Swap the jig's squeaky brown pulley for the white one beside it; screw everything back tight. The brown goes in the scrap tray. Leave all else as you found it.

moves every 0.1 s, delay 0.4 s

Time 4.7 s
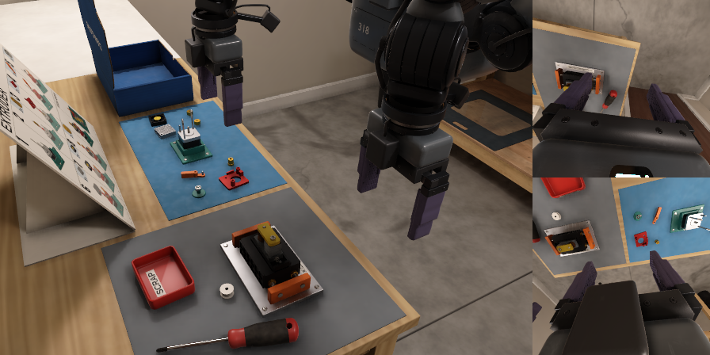C537 R479594424500600500453500588094e502494497 L540600367500600500546500411094e612514356

hold
B501504500
B505515500
B509530500
B513542500
B516550499
B517554499
B517553500
B515548500
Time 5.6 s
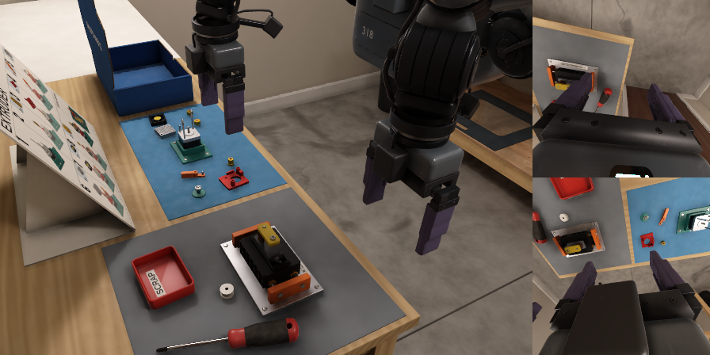C537 R481594415500600500453500588094e503494490 L542600358500600500546500411094e613514350

B512538499
B508524499
B503510500
hold
hold
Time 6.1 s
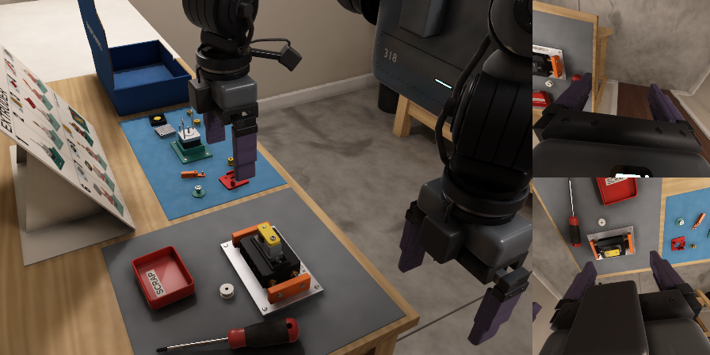C537 R486594386500600500453500588094e509494461 L547600328500600500546500411094e618514320

hold
hold
hold
hold
hold
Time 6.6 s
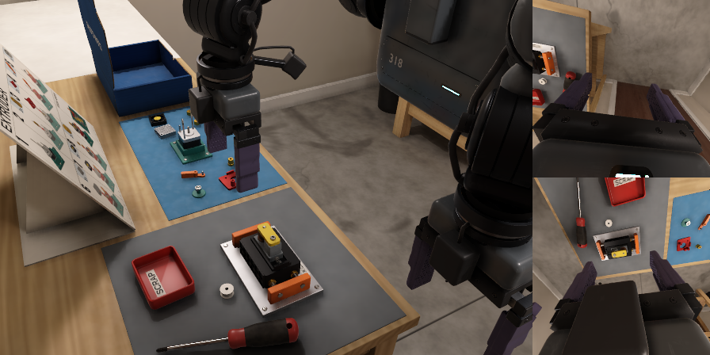C537 R486594382500600500453500588094e510494455 L547600324500600500546500411094e619514314

hold
L502500499501500500500
L503500498502501500500
L504500498502501501500e508503500
L505500498503501501500e510503500
L507501498504502501500e512506499
L507501498504503502500e513508499
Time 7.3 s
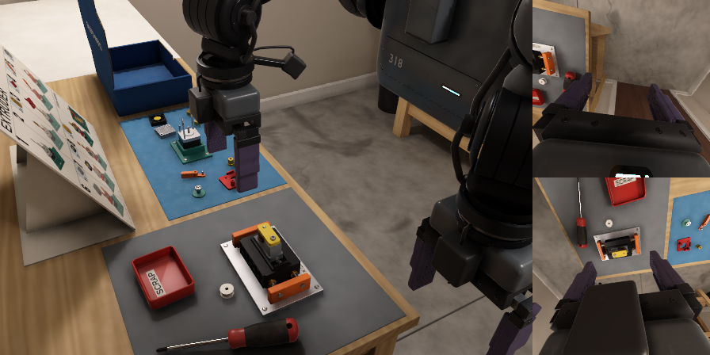C537 R486594382500600500453500588094e510494455 L548600324500600501546500411094e620514314

L508501499505503502500e514509499
L508502499506503502500e515510499
L508503500507504503500e516512499
L508504502508505503500e516515498
L508504503508506504500e516517498
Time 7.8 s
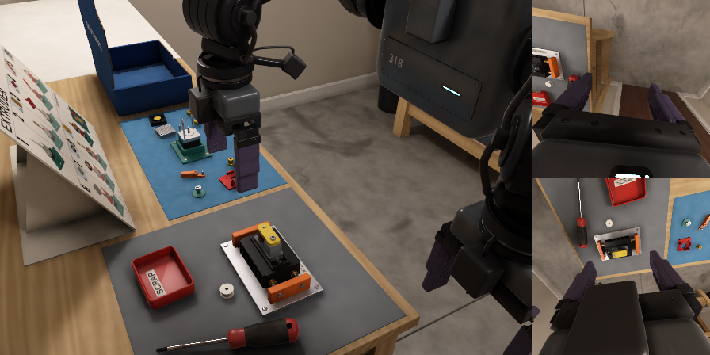C537 R486594382500600500453500588094e510494455 L551601323497600508542508410094e625517313

L507505505509507505500e516519497
L505505507510509506500e515522496
L503506509510510507500e513524496
L502507512511511508500e512523497
L500506515512512509500e509525496
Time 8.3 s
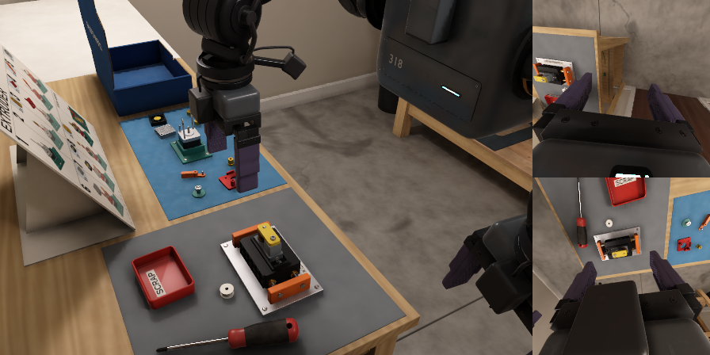C537 R486594382500600500453500588094e510494455 L556602324492597523532524409094e634525312

L497506516512513510500e506528494
L495506518511515511500e503529493
L493505520511516513500e499530494
L490504520510517514500e494530493
L487502519509518516500e490528493
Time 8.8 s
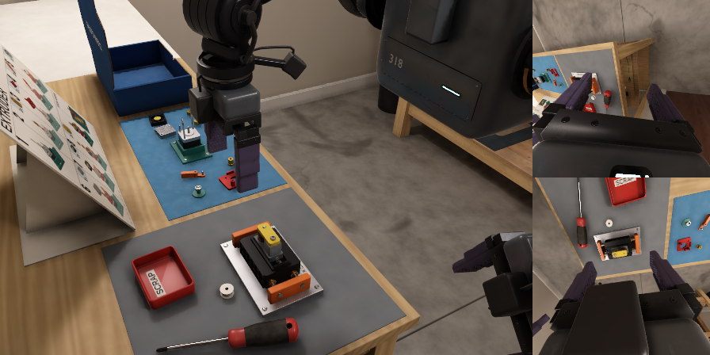C537 R486594382500600500453500588094e510494455 L557606330485588545507547412094e641538310

L484502518507519518500e487526492
L481502517505520519500
L479503515503521520500
L478503513501521521500e477518493
L477502512499521522500e475511491
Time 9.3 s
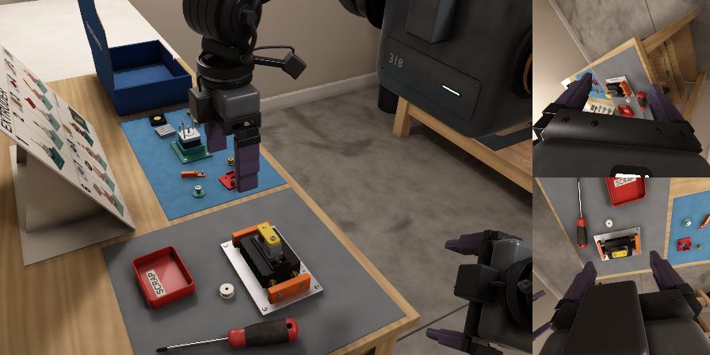C537 R486594382500600500453500588094e510494455 L551608341482572567465559427094e640554306

L475501511498522522500e469508491
L475502512497522521500e468504493
L476502511495522521500e468500494
L477501510494523521500e467496496
L478501509493523520500e467492497
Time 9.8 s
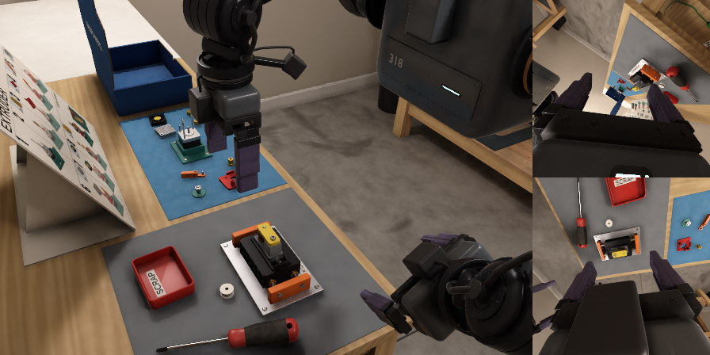C537 R486594382500600500453500588094e510494455 L540609348484564575424540449094e627565302

L479501507492523519500e467487498
L481501505492523518500e468484499
L482500502491523517500e470480500
L483500499490522516500e473475502
L485499496489521515500e476475504
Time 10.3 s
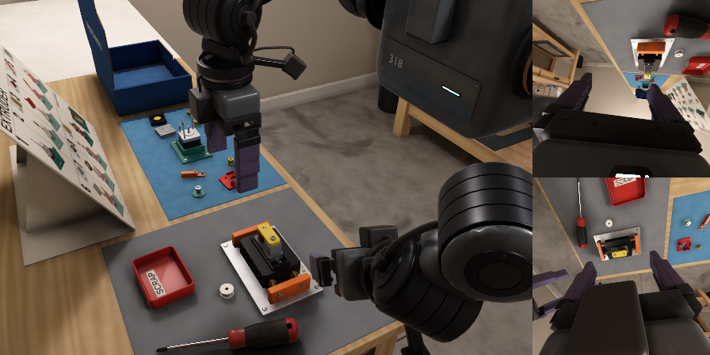C537 R486594382500600500453500588094e510494455 L526610354492567574400497492094e609564299

L486498492488521514500e477474506
L487498489488521512500e479472507
L488496486488520511500e482469509
L489495483487519510500e485468510
L490494480487519509500e487469511
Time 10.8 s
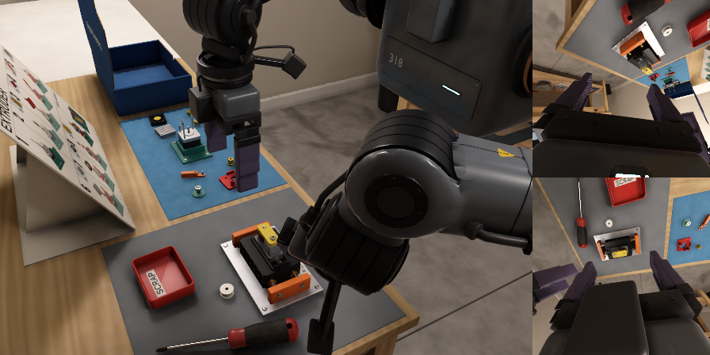C537 R486594382500600500453500588094e510494455 L517610354500579562412471537094e593553299

L491492478487518508500e490470512
L492490477487517507500e492472512
L493489476487516506500e494473513
L494488475488514505500e496474513
L495487476489513504500e498476513
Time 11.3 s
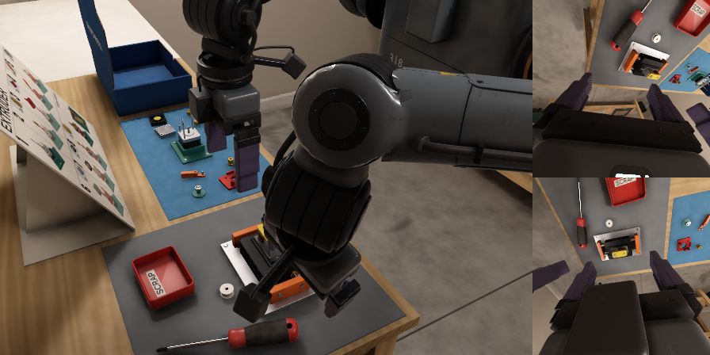C537 R486594382500600500453500588094e510494455 L510607344503591541440469574094e583536305

L496486477489512503500e498478512
L497486479490510503500e499481511
L498487481491508502500e501483510
L500488482492507501500e500485510
L500489485493507501500e500487509
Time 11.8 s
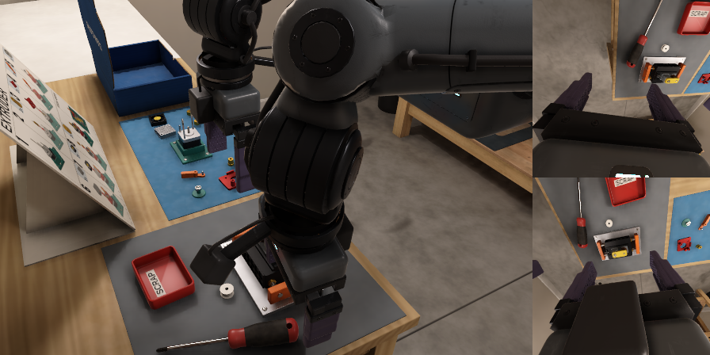C537 R486594382500600500453500588094e510494455 L507601332502598521464481592094e580521312

L499491488495505501500e501490507
L500493491496503500500
L500495494497502500500
L500497497
hold
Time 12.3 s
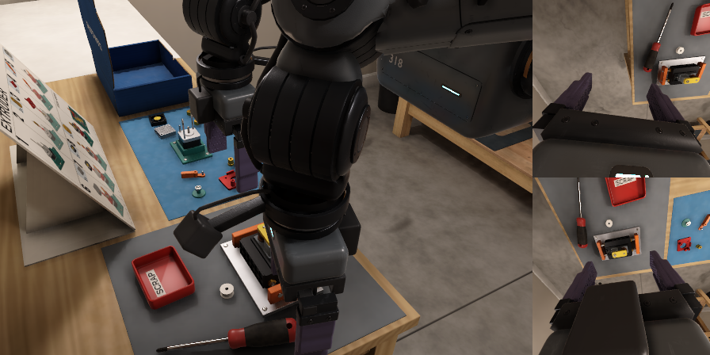C537 R486594382500600500453500588094e510494455 L506594321500600503481497598094e580512317

hold
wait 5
L496507508500501500462
L491515517
L488522524
L486526527
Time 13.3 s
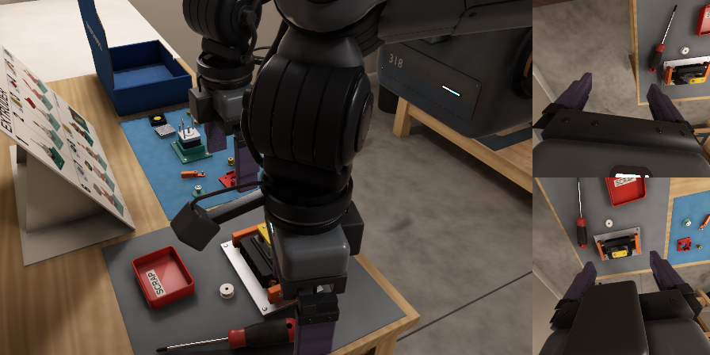C537 R486594382500600500453500588094e510494455 L506592319500600500484500599094e580510319

L485528530
L484529531
L485531530e475511507
L486532529e475512508
L488533525e476515507
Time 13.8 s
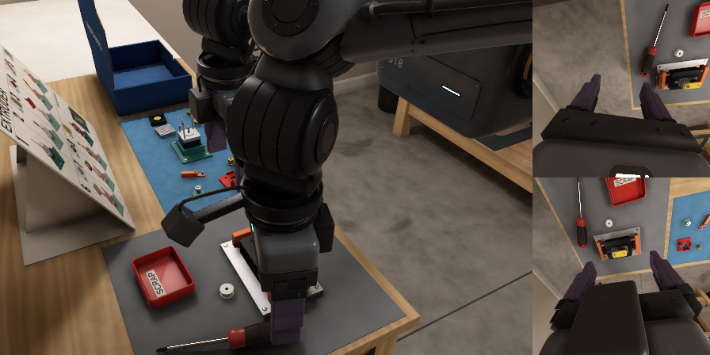C537 R486594382500600500453500588094e510494455 L501601329500600500485500599060e573514319

L489533520e478517505
L492532514e482517503
L495529508
L498524504e492518497
L500517501e497518494
